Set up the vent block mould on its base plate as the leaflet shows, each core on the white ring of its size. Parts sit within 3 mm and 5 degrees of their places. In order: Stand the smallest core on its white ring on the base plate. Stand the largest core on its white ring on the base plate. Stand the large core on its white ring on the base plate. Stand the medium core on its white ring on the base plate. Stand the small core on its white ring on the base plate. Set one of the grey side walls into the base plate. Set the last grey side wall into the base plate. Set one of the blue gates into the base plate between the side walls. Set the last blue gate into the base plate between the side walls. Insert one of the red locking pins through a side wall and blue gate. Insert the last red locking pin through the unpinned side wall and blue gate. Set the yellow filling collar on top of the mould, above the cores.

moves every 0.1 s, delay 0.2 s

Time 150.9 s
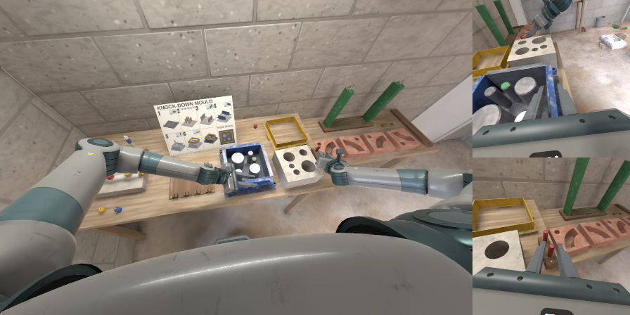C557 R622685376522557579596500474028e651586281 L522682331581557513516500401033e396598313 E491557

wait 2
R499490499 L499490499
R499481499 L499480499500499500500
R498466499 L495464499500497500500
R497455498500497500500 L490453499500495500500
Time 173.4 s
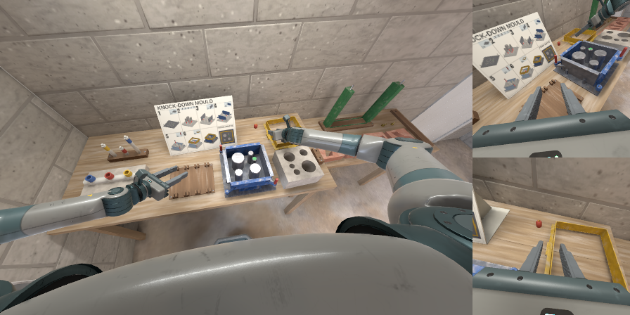C557 R556683415483568571597500524044e624598314 L437659334543558570585500448050e341584250 E491557

hold
hold
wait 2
R499499499
hold
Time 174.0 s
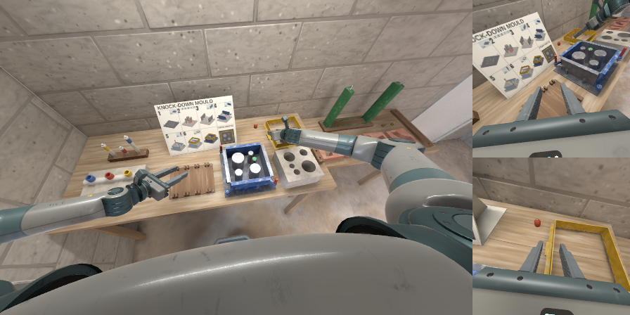C557 R556685416484568571597500522044e622600315 L437659334543558570585500448050e341584250 E491557

hold
hold
R497507505
R495516511
R493529518
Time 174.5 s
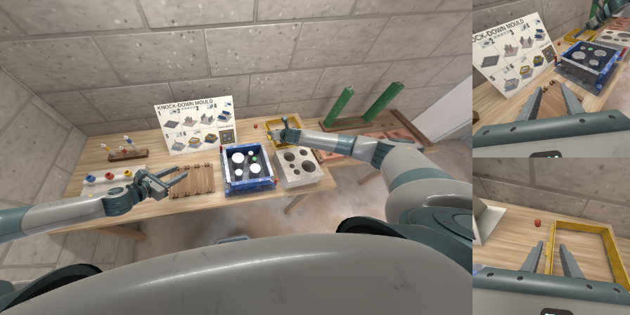C557 R556685416484568571597500522044e622600315 L437659334543558570585500448050e341584250 E491557

R493535521
R494534520
R496527516
R498517510
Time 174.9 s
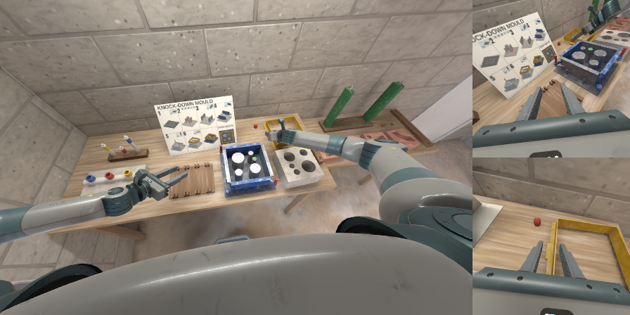C557 R554693422484568571597500523044e615604317 L437659334543558570585500448050e341584250 E491557

R499509505
hold
hold
hold
